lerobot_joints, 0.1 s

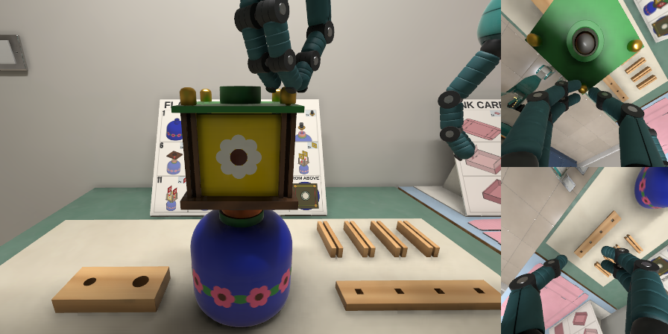R joints 113 81 -90 117 106 -81 11, 422 -247 233, -1 0 -100, 69 72 -1, 50, tips 0 -34 146, 12 33 147, -12 33 147. L joints 119 34 -74 88 -73 94 36, 436 -38 299, -1 0 -100, 71 -71 -1, 10, tips 0 14 145, 12 -13 146, -12 -13 147. Torso joints 454. Base. Head 0 17. Camera 199 0 283, 96 0 -30, 0 -100 0
{"right_j1.pos": 113.2, "right_j2.pos": 81.3, "right_j3.pos": -90.4, "right_j4.pos": 117.0, "right_j5.pos": 105.9, "right_j6.pos": -81.0, "right_j7.pos": 11.0, "right_grip.pos": 40, "right_thumb_x.pos": 0.0, "right_thumb_y.pos": -34.3, "right_thumb_z.pos": 145.6, "right_index_x.pos": 11.5, "right_index_y.pos": 32.5, "right_index_z.pos": 146.7, "right_middle_x.pos": -11.5, "right_middle_y.pos": 32.8, "right_middle_z.pos": 146.6, "left_j1.pos": 118.8, "left_j2.pos": 34.1, "left_j3.pos": -73.7, "left_j4.pos": 88.4, "left_j5.pos": -73.1, "left_j6.pos": 93.9, "left_j7.pos": 35.9, "left_grip.pos": 8, "left_thumb_x.pos": 0.0, "left_thumb_y.pos": 14.4, "left_thumb_z.pos": 145.1, "left_index_x.pos": 11.5, "left_index_y.pos": -12.9, "left_index_z.pos": 146.2, "left_middle_x.pos": -11.5, "left_middle_y.pos": -13.3, "left_middle_z.pos": 146.9, "t1.pos": 453.7, "forward.pos": 0.0, "left.pos": 0.0, "turn_left.pos": 0.0, "pan.pos": 0.0, "tilt.pos": 17.2}

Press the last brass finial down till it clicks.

{"right_j1.pos": 113.2, "right_j2.pos": 81.3, "right_j3.pos": -90.4, "right_j4.pos": 117.0, "right_j5.pos": 105.9, "right_j6.pos": -80.9, "right_j7.pos": 11.0, "right_grip.pos": 39, "right_thumb_x.pos": 0.0, "right_thumb_y.pos": -34.4, "right_thumb_z.pos": 145.6, "right_index_x.pos": 11.5, "right_index_y.pos": 32.9, "right_index_z.pos": 146.7, "right_middle_x.pos": -11.5, "right_middle_y.pos": 33.2, "right_middle_z.pos": 146.6, "left_j1.pos": 119.4, "left_j2.pos": 34.0, "left_j3.pos": -73.3, "left_j4.pos": 87.7, "left_j5.pos": -72.6, "left_j6.pos": 94.6, "left_j7.pos": 35.7, "left_grip.pos": 10, "left_thumb_x.pos": 0.0, "left_thumb_y.pos": 15.4, "left_thumb_z.pos": 145.1, "left_index_x.pos": 11.5, "left_index_y.pos": -14.2, "left_index_z.pos": 146.7, "left_middle_x.pos": -11.5, "left_middle_y.pos": -15.5, "left_middle_z.pos": 147.3, "t1.pos": 453.7, "forward.pos": 0.0, "left.pos": -0.1, "turn_left.pos": 0.0, "pan.pos": 0.0, "tilt.pos": 17.2}
